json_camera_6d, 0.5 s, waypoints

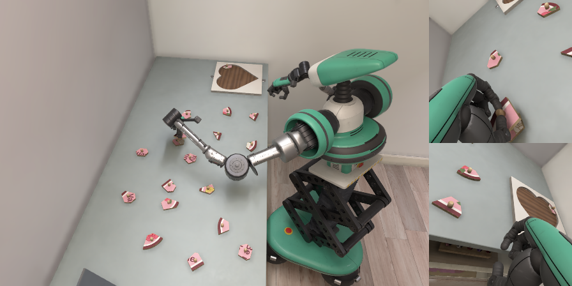R 327 -235 1740, -1 71 71, -88 -34 32, 11, tips 18 29 106, 17 66 108, 6 43 74, -10 40 66, -21 39 59. L -157 -40 1561, -1 70 71, 0 71 -70, 1, tips 17 -34 106, 18 -57 108, 6 -44 67, -10 -42 59, -22 -40 54. Base. Camera 1942, 0 -71 -70
{"right": {"position": [0.327, -0.235, 1.740], "rotation": [-0.467, 0.621, -0.630, -0.884, -0.337, 0.324], "gripper": 0.011, "thumb": [0.018, 0.029, 0.106], "index": [0.017, 0.066, 0.108], "middle": [0.006, 0.043, 0.074], "ring": [-0.010, 0.040, 0.066], "little": [-0.021, 0.039, 0.059]}, "left": {"position": [-0.157, -0.040, 1.561], "rotation": [1.000, 0.008, 0.005, -0.003, 0.714, -0.700], "gripper": 0.001, "thumb": [0.017, -0.034, 0.106], "index": [0.018, -0.057, 0.108], "middle": [0.006, -0.044, 0.067], "ring": [-0.010, -0.042, 0.059], "little": [-0.022, -0.040, 0.054]}, "base": [0.000, 0.000, 0.000]}

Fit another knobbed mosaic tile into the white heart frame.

{"right": {"position": [0.327, -0.234, 1.741], "rotation": [-0.467, 0.620, -0.630, -0.884, -0.337, 0.324], "gripper": 0.011, "thumb": [0.018, 0.029, 0.106], "index": [0.017, 0.066, 0.108], "middle": [0.006, 0.044, 0.074], "ring": [-0.010, 0.041, 0.065], "little": [-0.021, 0.039, 0.059]}, "left": {"position": [-0.085, -0.079, 1.611], "rotation": [0.814, 0.414, -0.407, -0.581, 0.577, -0.575], "gripper": 0.000, "thumb": [0.017, -0.036, 0.105], "index": [0.019, -0.055, 0.107], "middle": [0.006, -0.044, 0.066], "ring": [-0.010, -0.042, 0.059], "little": [-0.022, -0.040, 0.053]}, "base": [0.000, 0.000, 0.000]}
